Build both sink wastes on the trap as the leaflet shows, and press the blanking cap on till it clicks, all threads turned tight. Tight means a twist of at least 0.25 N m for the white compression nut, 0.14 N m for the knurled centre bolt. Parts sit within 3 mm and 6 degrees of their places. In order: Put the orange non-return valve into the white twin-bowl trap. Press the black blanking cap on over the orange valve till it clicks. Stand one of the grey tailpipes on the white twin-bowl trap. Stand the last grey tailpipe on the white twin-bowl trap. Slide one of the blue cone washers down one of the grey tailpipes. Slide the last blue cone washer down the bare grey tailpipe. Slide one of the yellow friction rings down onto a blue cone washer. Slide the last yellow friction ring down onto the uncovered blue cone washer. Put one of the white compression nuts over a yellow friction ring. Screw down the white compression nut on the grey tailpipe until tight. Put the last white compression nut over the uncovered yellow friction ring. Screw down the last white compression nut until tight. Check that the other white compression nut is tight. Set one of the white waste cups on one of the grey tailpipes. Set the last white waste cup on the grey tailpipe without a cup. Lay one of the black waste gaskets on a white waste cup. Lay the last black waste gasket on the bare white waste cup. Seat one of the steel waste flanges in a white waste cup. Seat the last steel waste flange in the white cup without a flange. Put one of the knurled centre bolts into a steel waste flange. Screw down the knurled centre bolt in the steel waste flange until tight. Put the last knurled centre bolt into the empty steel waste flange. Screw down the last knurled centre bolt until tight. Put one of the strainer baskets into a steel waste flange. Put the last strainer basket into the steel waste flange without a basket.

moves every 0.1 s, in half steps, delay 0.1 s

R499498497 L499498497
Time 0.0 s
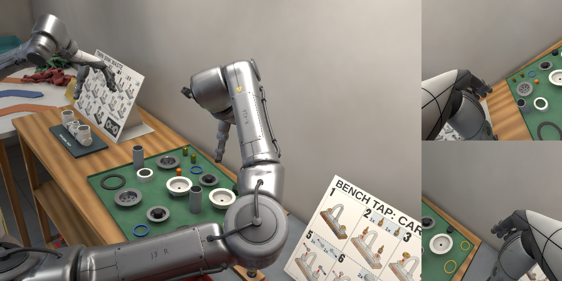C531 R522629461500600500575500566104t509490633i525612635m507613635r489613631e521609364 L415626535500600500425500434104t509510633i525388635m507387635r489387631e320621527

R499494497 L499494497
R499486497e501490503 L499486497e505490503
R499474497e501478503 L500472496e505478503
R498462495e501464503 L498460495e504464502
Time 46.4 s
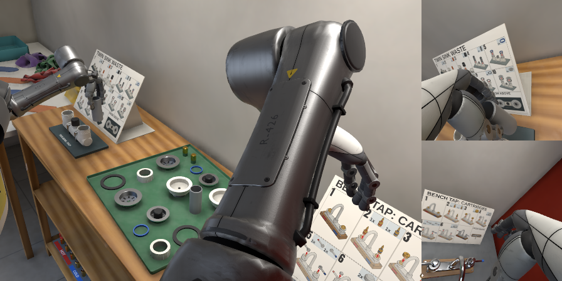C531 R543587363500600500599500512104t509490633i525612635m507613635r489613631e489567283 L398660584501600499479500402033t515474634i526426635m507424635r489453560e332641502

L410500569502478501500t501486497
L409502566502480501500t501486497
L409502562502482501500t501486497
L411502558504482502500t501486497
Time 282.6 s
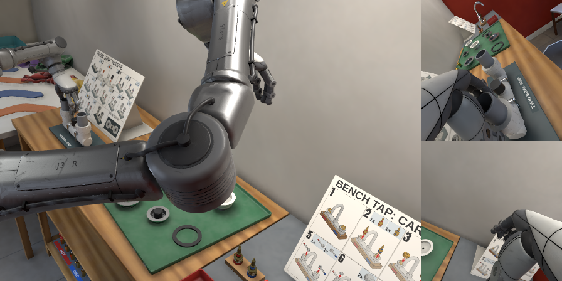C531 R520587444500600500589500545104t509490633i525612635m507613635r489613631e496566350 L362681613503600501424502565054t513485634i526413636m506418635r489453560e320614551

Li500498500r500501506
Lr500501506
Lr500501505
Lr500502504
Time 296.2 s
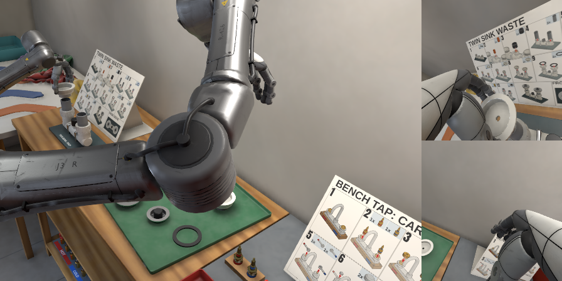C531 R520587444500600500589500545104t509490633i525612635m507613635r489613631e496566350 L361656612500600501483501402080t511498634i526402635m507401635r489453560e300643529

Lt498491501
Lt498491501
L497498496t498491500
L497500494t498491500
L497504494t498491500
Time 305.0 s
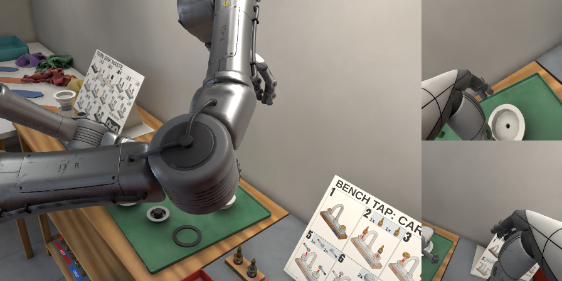C531 R520587443500600500589500545104t509490633i525612635m507613635r489613631e496566350 L521685495501600501429501429096t510505634i525393635m507393635r489457571e415647497

L495498504
L494498506
hold
hold
hold
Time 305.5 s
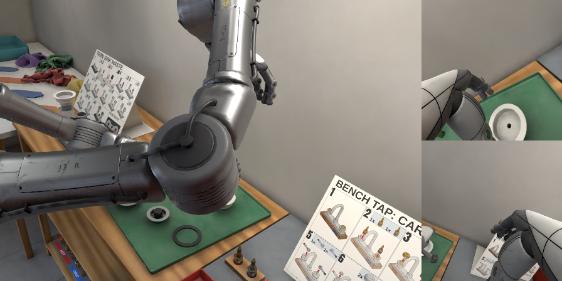C531 R520587443500600500589500545104t509490633i525612635m507613635r489613631e496566350 L520685496501600501429501429096t510505634i525393635m507393635r489457571e415647497

L498508499
L498520499
L496532498
L496538498500500500500
L496538500
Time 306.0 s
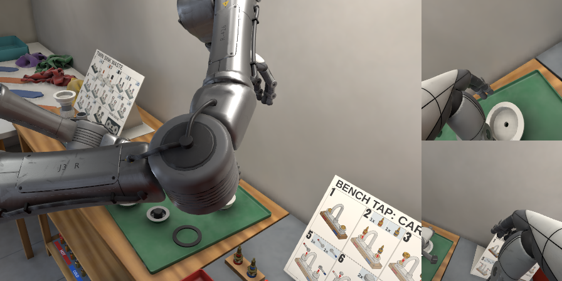C531 R520587443500600500589500545104t509490633i525612635m507613635r489613631e496566350 L521689496501600501429501429096t510505634i525393635m507393635r489457571e415648496

L497532501
L497524501
L497516501
hold
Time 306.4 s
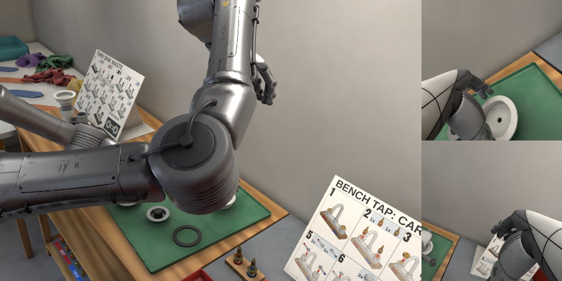C531 R520587443500600500589500545104t509490633i525612635m507613635r489613631e496566350 L520696496500600501429501429096t510505634i525393635m507393635r489457571e414650494

hold
hold
Lt501496500i500504500m500503500
Lt501495500i500505500m500505500
Lt501495500i500505500m500505500
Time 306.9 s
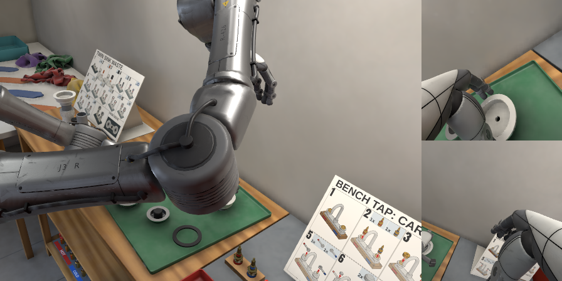C531 R520587443500600500589500545104t509490633i525612635m507613635r489613631e496566350 L520697496501600501429501429094t510504634i525394635m507393635r489457571e414650494

Lt501495500i500505500m500505500
Lt501495500i500505500m500505500
Lt500499500i500501500m500505500
Lt500497500i500501500m500501500
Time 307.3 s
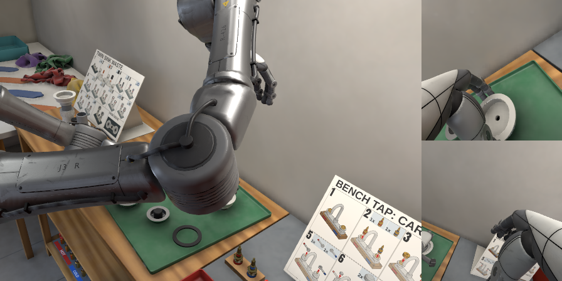C531 R520587443500600500589500545104t509490633i525612635m507613635r489613631e496566350 L520697496501600501429501429083t510499633i526400635m506400635r489457571e414650494

Lt500492501i500503501m500501500r500500499
Lt501488501i500505501m500503500r500500497
Lt500489501
Lt500490501i499506500m500505500r500500497
Lt500491500r500500497
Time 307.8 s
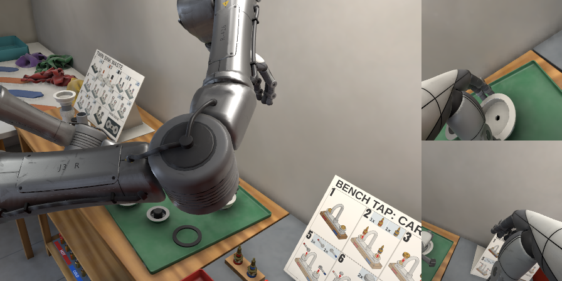C531 R520587443500600500589500545104t509490633i525612635m507613635r489613631e496566350 L520697496501600501429501429082t511497634i526400636m506400635r489457569e414650494

Lt500491500r500500497
Lt500490501r500499497
Lt500490501r500499497
L496490500t500490501r500499497
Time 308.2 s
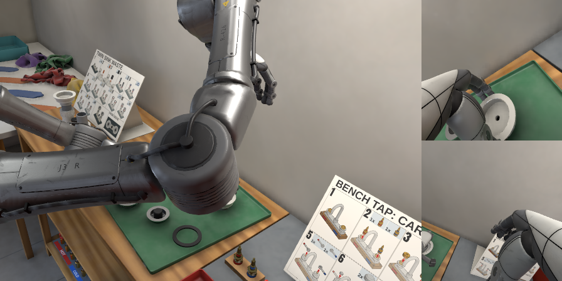C531 R520587443500600500589500545104t509490633i525612635m507613635r489613631e496566350 L520697496501600501429501429081t511498634i526401635m506400635r489456565e414650494

L496478500t500490501r500499497
L491466509t500490501e504488518
L481456522t500490501r500499498
L466448541500502500500t500490500r500498499
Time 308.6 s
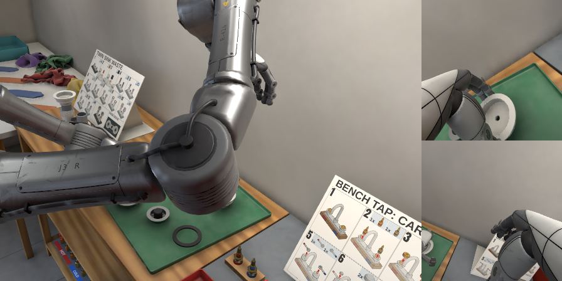C531 R520587443500600500589500545104t509490633i525612635m507613635r489613631e496566350 L520694496501600501429501429081t511498634i526401635m506400635r489455561e414650496

L448448558500504500500t500490500
L434454571499504502500t500490500
L427460579499504502500t500490501
L422464580499506502500t500490501e437500570
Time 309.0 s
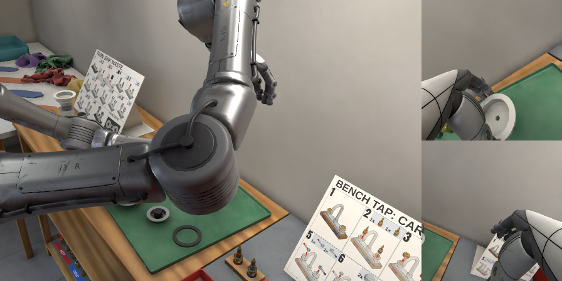C531 R520587443500600500589500545104t509490633i525612635m507613635r489613631e496566350 L511684507501600501428502431081t511498634i526401635m506400635r489453560e405651507

L419468577t500490501e430498569
L416468575499504502500t500490500
L415466572499506502500t500490500
L413466571t500490500
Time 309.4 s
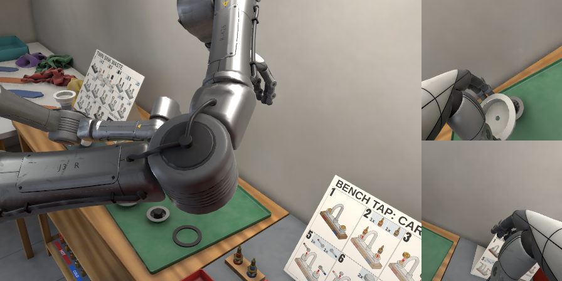C531 R520587444500600500589500545104t509490633i525612635m507613635r489613631e496566350 L495677523501600501426501433081t511498634i526401635m506400635r489453560e390652521

L411466567502504501500t500490501
L409466566501506503500t500490501e419482552
L408464564499506502500t500490501
L407462561499506502500t500490500
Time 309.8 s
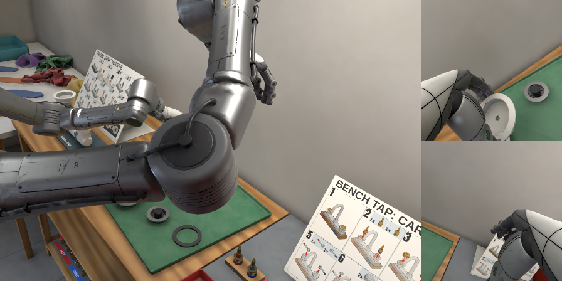C531 R520587444500600500589500545104t509490633i525612635m507613635r489613631e496566350 L477670537501600501423502436081t511498634i526401635m506400635r489453560e373650532

L405462557499506502500t500490500
L406462556499506502500t500490500
L405462553500506500500t500490501
L403462552500506500500t500490501
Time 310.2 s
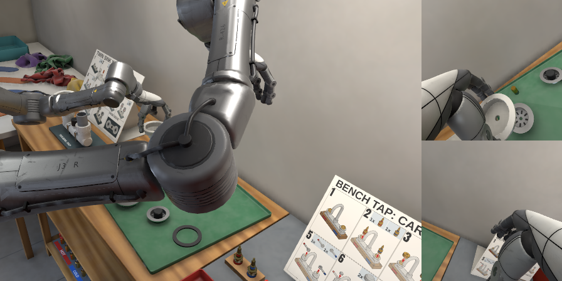C531 R520587444500600500589500545104t509490633i525612635m507613635r489613631e496566350 L457662550501600501420501440081t511498634i526401635m506400635r489453560e354645540

L401462551499506502500t500490501
L402466549499506502500t500490500
L401472548499506502500t500490500
L399482547502506501500t500490500
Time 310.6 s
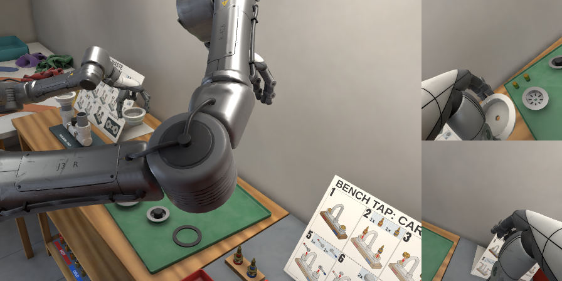C531 R520587444500600500589500545104t509490633i525612635m507613635r489613631e496566350 L437655561501600500417501444081t511498634i526401635m506400635r489453560e333638544

L396490544502506501500t500490501
L395496543499506502500t500490501
L394496540499506502500t500490501
L395498538500506500500t500490500
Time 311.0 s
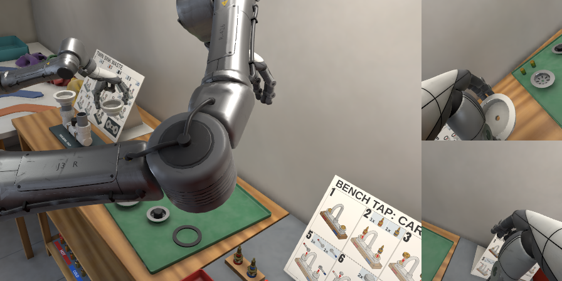C531 R520586444500600500589500545104t509490633i525612635m507613635r489613631e496566350 L416653571501600501415502448081t511498634i526401635m506400635r489453560e311632541

L397500535500506500500t500490500
L405502528501506503500t500490500
L418502521501506503500t500490501
L440506513t500490501
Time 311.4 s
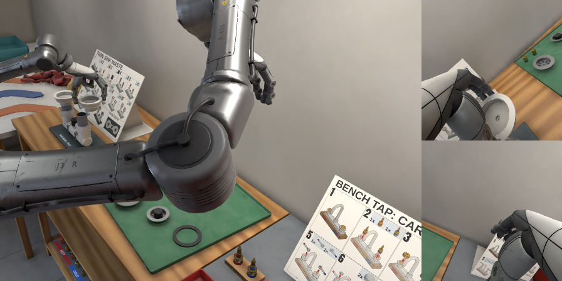C531 R520586444500600500589500545104t509490633i525612635m507613635r489613631e496566350 L394653578502600501412502452081t511498634i526401635m506400635r489453560e293628534

L465516506t500490501
L486516501t500490500
L494508499t500490500
Lt500490500
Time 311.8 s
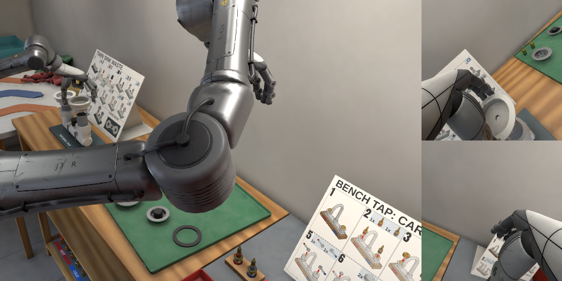C531 R520587444500600500589500545104t509490633i525612635m507613635r489613631e496566350 L386656581501600500412501453081t511498634i526401635m506400635r489453560e288629529

Lt500490501
Lt500490501
Lt500490501
Lt500490500
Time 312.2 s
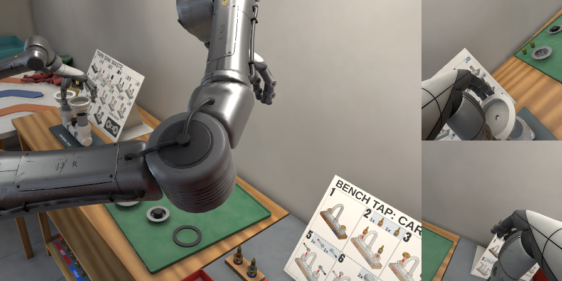C531 R520587444500600500589500545104t509490633i525612635m507613635r489613631e496566350 L385656581501600501412501453081t511498634i526401635m506400635r489453560e287629529

L503496495t499490500m501504500
L504496493t499490500
Lt499490501
Lt499490501m500504500
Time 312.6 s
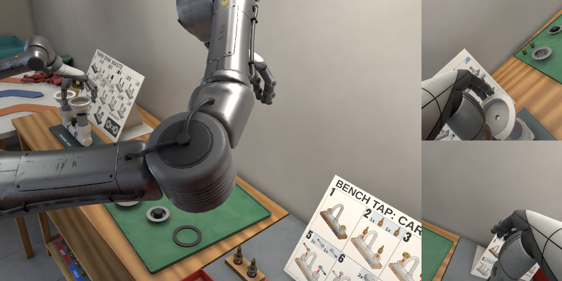C531 R520587444500600500589500545104t509490633i525612635m507613635r489613631e496566350 L386656580501600501412501453081t511498634i526401635m507400635r489453560e288629529

Lt499490501
Lt500490500
L496500498t500490500
L498502499t500490500
L498506499t500490501
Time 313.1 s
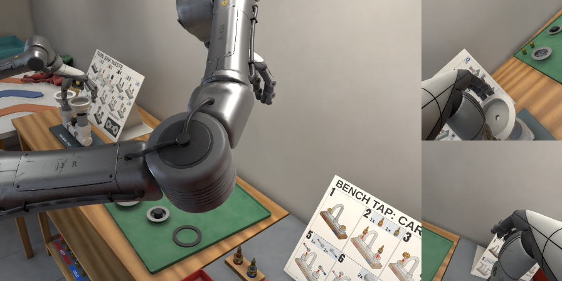C531 R520587444500600500589500545104t509490633i525612635m507613635r489613631e496566350 L386656580501600501412501453081t511498634i526401635m507400635r489453560e288629529

L499508497t500490501
L497508496t500490501
L499508497t500490500
L499508497t500490500
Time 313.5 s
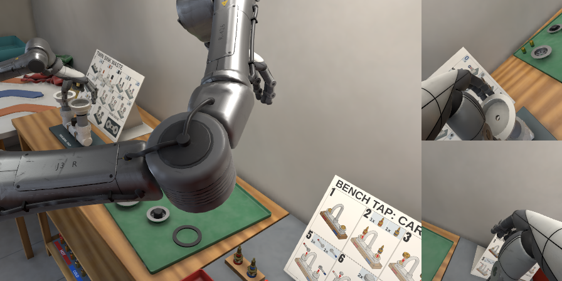C531 R520587444500600500589500545104t509490633i525612635m507613635r489613631e496566350 L386658581501600501412501453081t511498634i526401635m507400635r489453560e288630529

L499508497t500490500
L499508497t500490501
L499508497t500490501
L499508497t500490501
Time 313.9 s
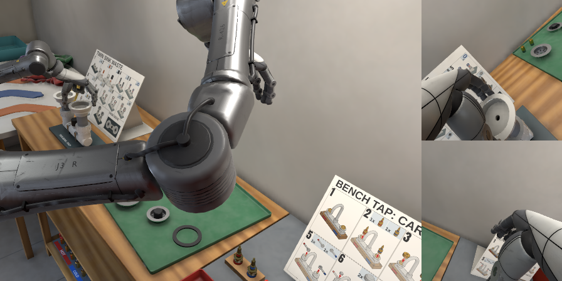C531 R520587444500600500589500545104t509490633i525612635m507613635r489613631e496566350 L386661581501600500412501453081t511498634i526401635m507400635r489453560e288631528

L498508495t500490500
L498508495t500490500
L499508497t500490500
L499508497t500490501
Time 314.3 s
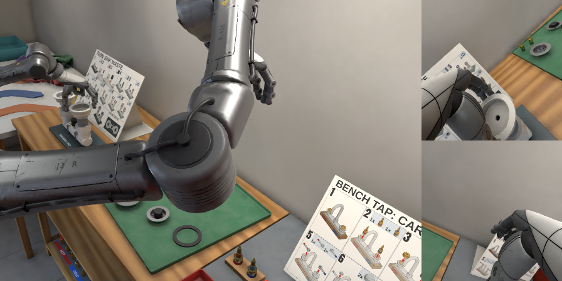C531 R520587444500600500589500545104t509490633i525612635m507613635r489613631e496566350 L386663580501600500412501453081t511498634i526401635m507400635r489453560e288632527

L499508497t500490501
L499506497t500490501
Lt500490500
Lt500490500
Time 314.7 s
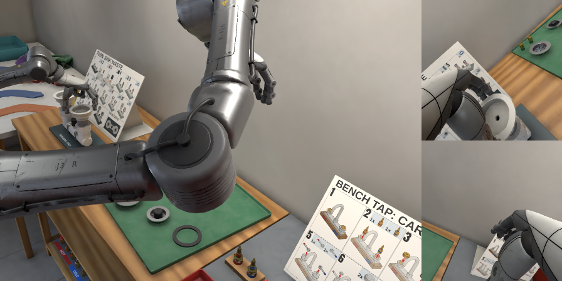C531 R520586444500600500589500545104t509490633i525612635m507613635r489613631e496566350 L386665580501600501412501453081t511498634i526401635m507400635r489453560e288633527

Lt500490500
Lt500491501i500505501
Lt500496500i500502500m500502500
Lt500500501i499500500m500499500
Lt500501500i500499500
Li500499500m500499500
Lt500501500i500499500m500499500
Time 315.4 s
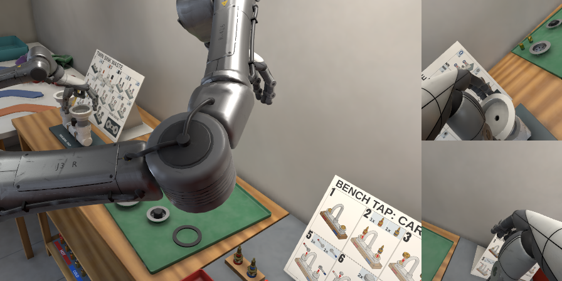C531 R520587444500600500589500545104t509490633i525612635m507613635r489613631e496566350 L386665581501600501412501453084t510500634i526399635m507399635r489453560e288633527

Lt500502500i500498500m500498500
Lt499505500i500494500m500494500r500501502
Lr500502505
Lr500501506
Lr500501506
Lr500501505
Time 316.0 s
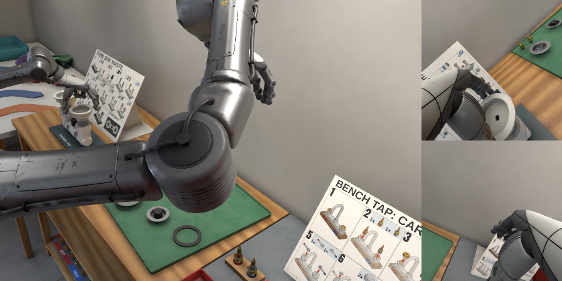C531 R520587444500600500589500545104t509490633i525612635m507613635r489613631e496566350 L386665580501600501412501453095t510505634i526393635m507394635r489455565e288633527

Lr500502504
Lr500501503
hold
hold
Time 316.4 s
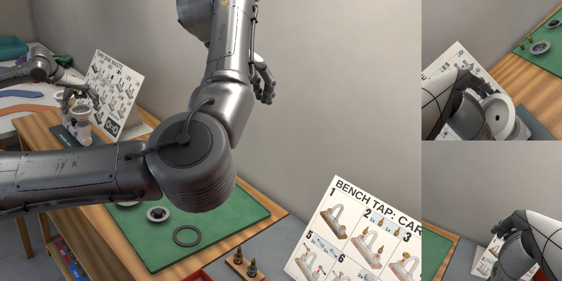C531 R520587444500600500589500545104t509490633i525612635m507613635r489613631e496566350 L386665580501600501412501453096t510505634i526393635m507393635r489456571e288633527

L497494496
L497486496
L499478497
L499472497500502500500
L499472497
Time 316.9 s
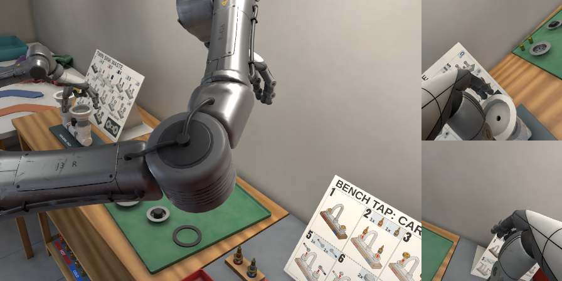C531 R520587444500600500589500545104t509490633i525612635m507613635r489613631e496566350 L386663580501600501412501453096t510505634i526393635m507393635r489456571e288632527

L499478497
L499486497
L499492497
hold
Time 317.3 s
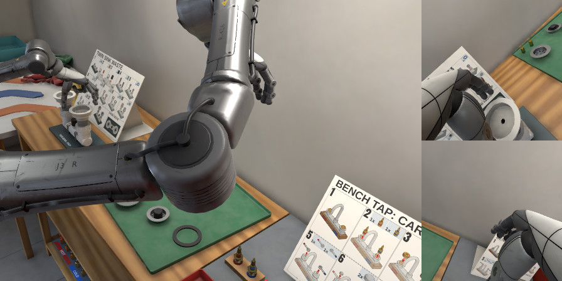C531 R520587444500600500589500545104t509490633i525612635m507613635r489613631e496566350 L386659580501600500411501454096t510505634i526393635m507393635r489456571e288630528

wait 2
Lt500501500i498499500m499510499
Lt500502500i495497500m498532490
Lt499504499i492496499m499552467
Lt500504499i493496499m501546452
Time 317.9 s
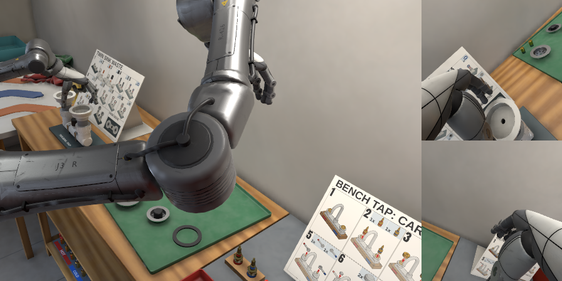C531 R520587444500600500589500545104t509490633i525612635m507613635r489613631e496566350 L386659581501600500411501454087t509506634i522390635m505416630r489456571e288630529

Lm502525461
hold
Lt500501500m500502492
Lm500501495
